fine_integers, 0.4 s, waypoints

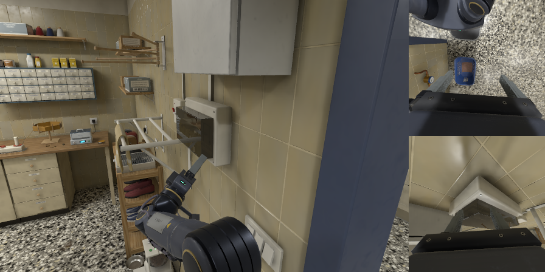R 665 -285 1303, 44 -78 44, 70 -1 -71, 62. L 318 201 1305, 0 0 -100, 0 100 0, 110. Camera 59 -37 1590, 88 -38 -28, -40 -92 0
66531,-28538,130300,955,12925,-17356,6231,31828,20134,130468,2,-31399,4,11000

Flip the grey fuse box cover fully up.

67852,-30430,131445,893,12919,-17328,5731,31799,20140,130466,15,-31403,-7,11000
